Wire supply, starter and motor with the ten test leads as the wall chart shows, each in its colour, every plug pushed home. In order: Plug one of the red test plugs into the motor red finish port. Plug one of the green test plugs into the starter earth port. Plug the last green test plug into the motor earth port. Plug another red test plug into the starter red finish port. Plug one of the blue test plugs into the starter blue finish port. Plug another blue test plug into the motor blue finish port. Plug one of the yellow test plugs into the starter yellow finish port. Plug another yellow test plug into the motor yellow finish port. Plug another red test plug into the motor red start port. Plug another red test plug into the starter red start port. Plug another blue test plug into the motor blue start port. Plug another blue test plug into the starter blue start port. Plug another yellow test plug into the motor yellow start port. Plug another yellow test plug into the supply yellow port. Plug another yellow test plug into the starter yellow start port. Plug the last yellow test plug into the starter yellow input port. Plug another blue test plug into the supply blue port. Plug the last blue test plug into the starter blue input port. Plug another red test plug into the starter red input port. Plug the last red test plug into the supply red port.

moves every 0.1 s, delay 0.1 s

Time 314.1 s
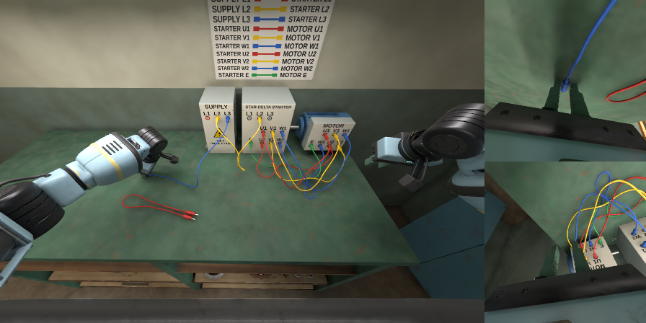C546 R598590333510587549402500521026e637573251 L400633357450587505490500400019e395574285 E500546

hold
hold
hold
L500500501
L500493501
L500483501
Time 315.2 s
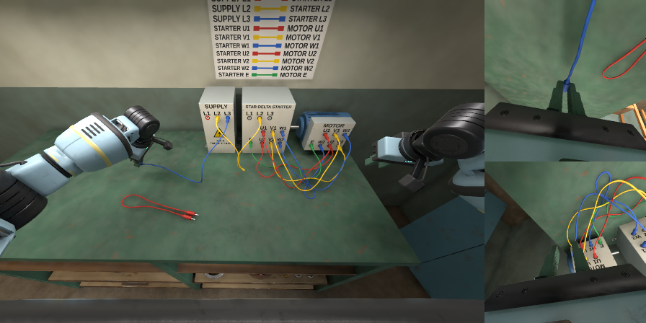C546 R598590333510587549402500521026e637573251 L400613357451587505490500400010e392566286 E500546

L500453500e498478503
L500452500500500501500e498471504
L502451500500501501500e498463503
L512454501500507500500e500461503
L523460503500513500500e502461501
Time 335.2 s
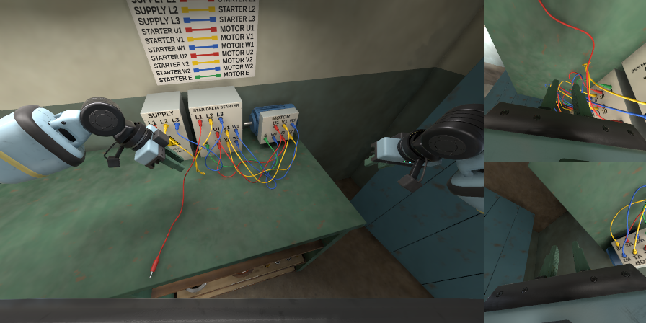C546 R598591333510587549402500521026e637574251 L453596332549587511478500598026e373557270 E500546

L493514468500533500500e496503495
L492513468500533500500
L492513468500533500500
L492513468500533500500
L492514468500533500500
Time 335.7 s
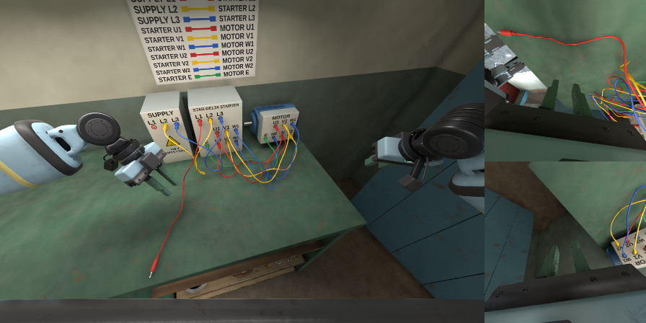C546 R598590333510587549402500521026e637573251 L450602316548586484532500595026e372559268 E500546

L492514469500532500500
L492514469500532501500e502502502
L492513469500532501500
L491512470500532500500
L491514469500532500500
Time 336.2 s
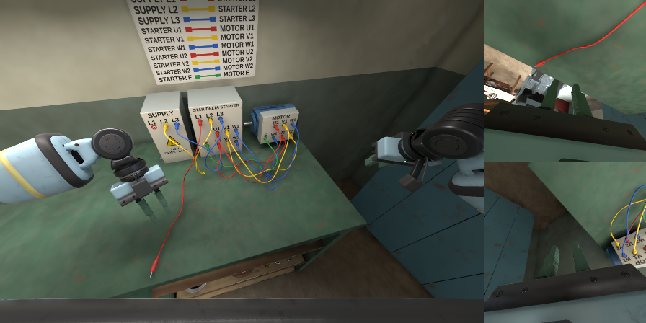C546 R598590333510587549402500521026e637573251 L445611297527587458584500554026e373562269 E500546

L491515470500531500500
L492516471500531500500
L493519475500527500500
L494521480500521500500e503506502
L496518488500513500500
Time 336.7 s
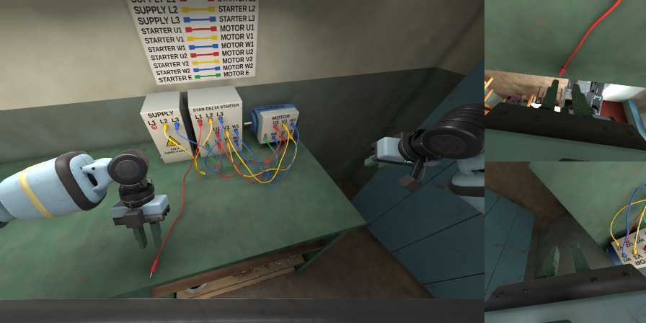C546 R598591333510587549402500521026e637574251 L441620282501586450600500502026e375567270 E500546

L499513495
L500507499500501500500
hold
hold
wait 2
L500506498
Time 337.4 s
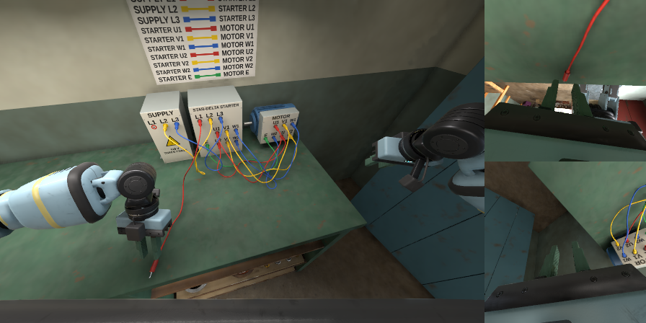C546 R598590333510587549402500521026e637573251 L440624280497586450600500494026e375568270 E500546

L500512496500501500500
L500516494
L501517493500501500500
L501515494
L500510497501501500493
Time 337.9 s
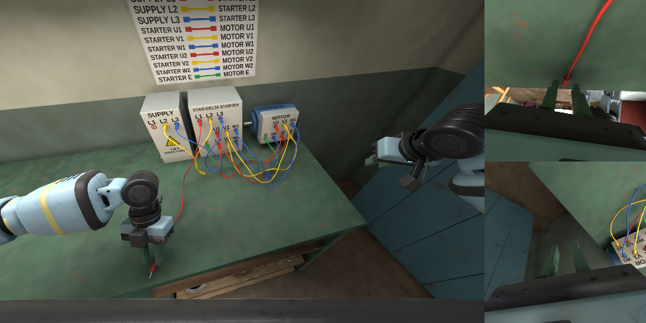C546 R598590333510587549402500521026e637573251 L440631277496586450600500492026e376571268 E500546

hold
hold
L500500500
L500500500500500500481
hold
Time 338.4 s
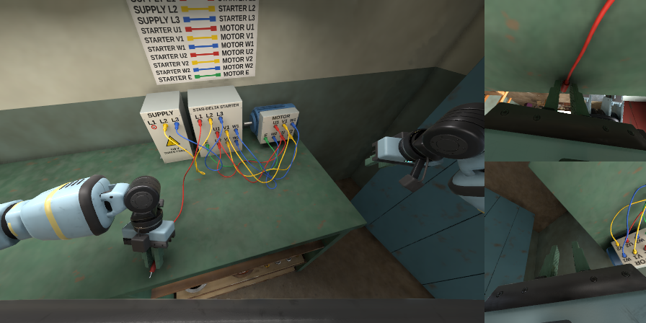C546 R598590333510587549402500521026e637573251 L440633277496587450600500491019e376571268 E500546

hold
hold
L500499500
L500492500
L500483500
L500471500
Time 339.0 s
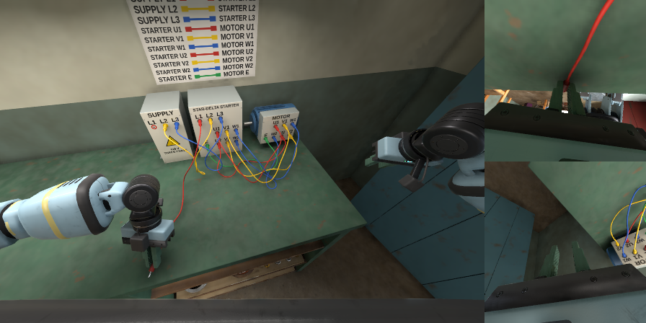C546 R598590333510587549402500521026e637573251 L440630276496587450600500491010e375570268 E500546

L500461500
L499456500e496479503
L499455500
L499455500
L499454499
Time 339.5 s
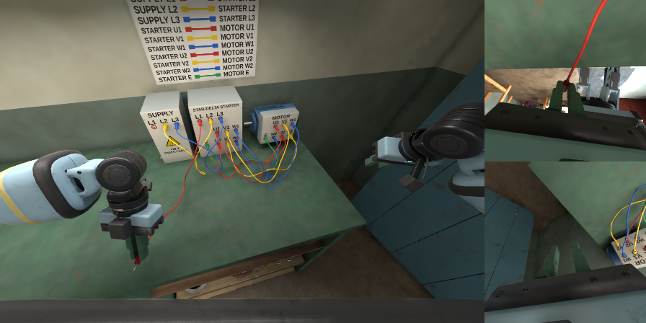C546 R598590333510587549402500521026e637573251 L440606277496587451600500492010e373560269 E500546

L500453499e500475505
L500452501499499501500e500469505
L499456506499492501500e498473500
L498462512500484500500
L497475518500476500500
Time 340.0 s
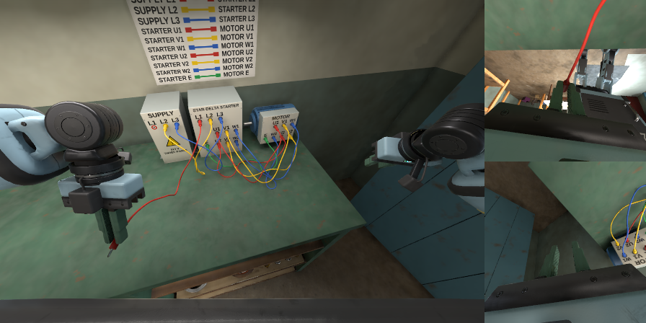C546 R598591333510587549402500521026e637573251 L440584279500587450600500500010e373549271 E500546

L497487523499470500500
L497496526499467500500
L497500526500467500500
L497501526501466500500e490497484
L497501525501467500500e490496484
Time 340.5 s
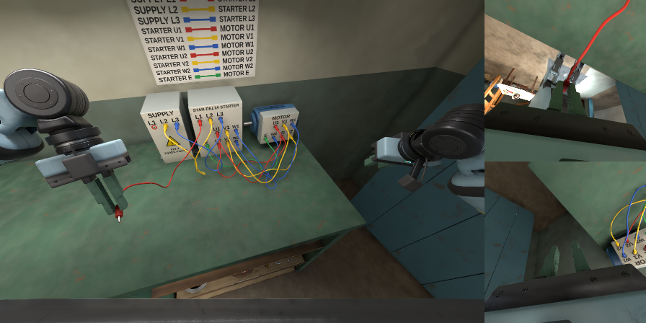C546 R598591333510587549402500521026e637573251 L438579293530586460580500560010e367546263 E500546

L497501526500467500500e491500485
L496501526500467500500e493504487
L496501527500467500500e493502487
L496502527500467500500
L496501527501466500500
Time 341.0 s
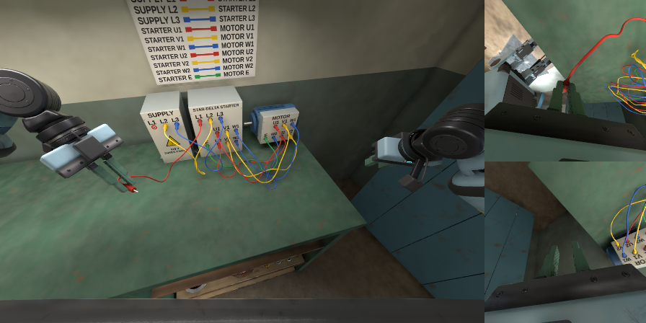C546 R598590333510587549402500521026e637573251 L436580306547586482535501594010e364547257 E500546

L496500526501466500500
L496501527500467500500
L496501527500467500500
L495501527500466500500
L494501527500466500500
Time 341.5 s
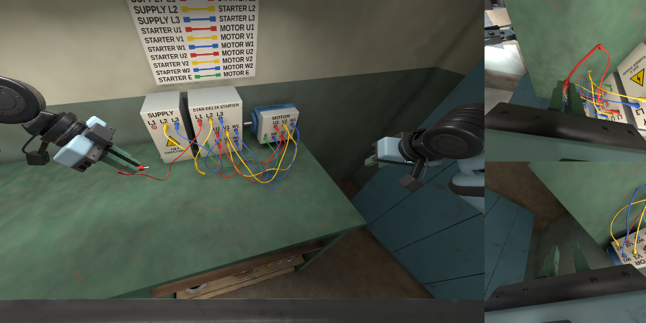C546 R598590333510587549402500521026e637573251 L433580322547587516467500594010e362547252 E500546

L494501527500466500500e501494502
L495501526500467500500e503494506
L494500526501467500500
L494502526500466500500
L494500526500466500500
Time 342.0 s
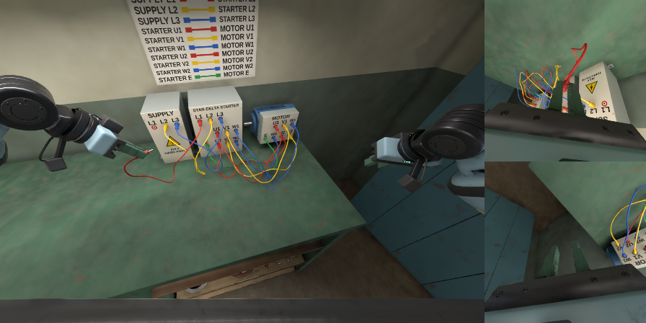C546 R598591333510587549402500521026e637573251 L430581335531587539422500562010e363545255 E500546

L494501526500466500500
L494501526500467500500
L493502527500467500500
L492504529500468500500e520496528
L492507532500470500500e522496528
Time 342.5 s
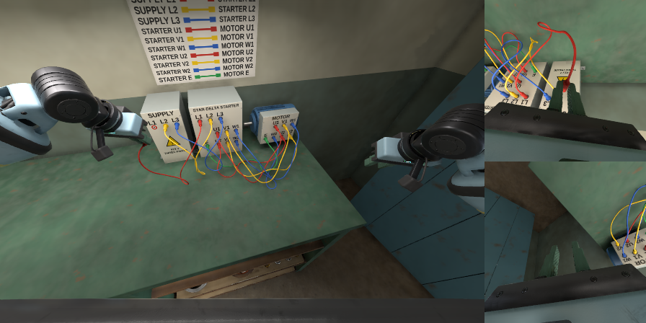C546 R598591333510587549402500521026e637573251 L426582349502587550400500505010e370545267 E500546

L492509532500477500500
L493511530500485500500
L494510522500493500500
L496506513
L498503505
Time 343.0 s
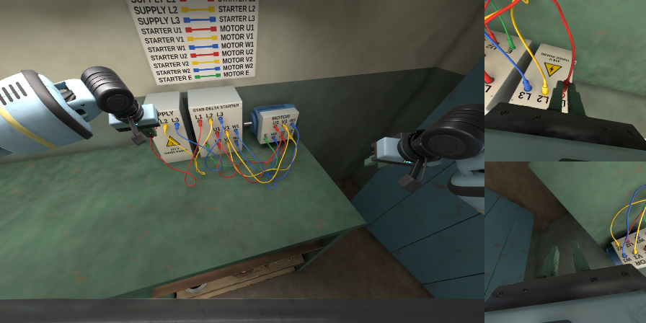C546 R598591333510587549402500521026e637574251 L422587365487587548403500474010e381546279 E500546

L500501501500500500500
hold
L500500500
hold
hold
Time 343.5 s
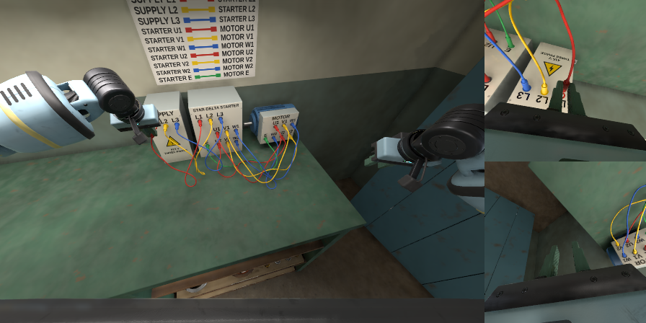C546 R598591333510587549402500521026e637574251 L422587365487587548403500474010e381546279 E500546

hold
hold
hold
hold
L500500501
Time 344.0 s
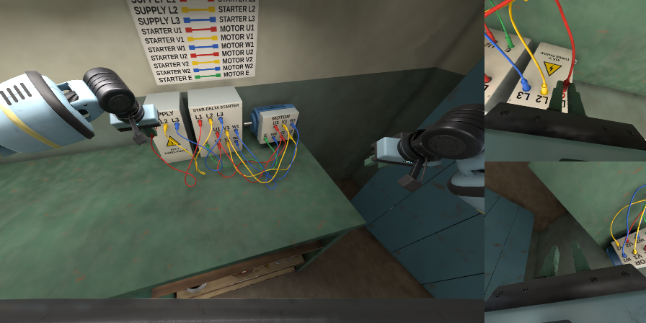C546 R598591333510587549402500521026e637574251 L422587365487587548403500474010e381546279 E500546

L499501504
L498501507
L498501508
L498500508
L498500507
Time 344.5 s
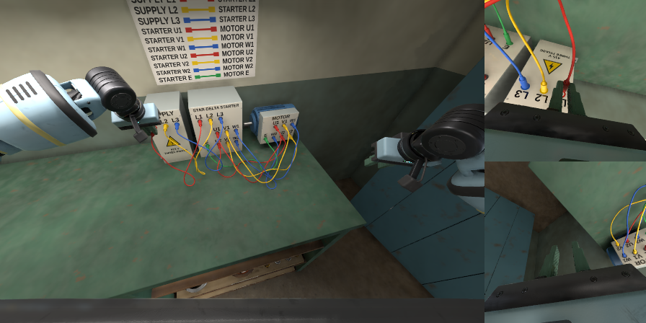C546 R598591333510587549402500521026e637574251 L421587368487587548403500474010e382546280 E500546

L498500507
L498500508
L497500511
L496501512
L496501512
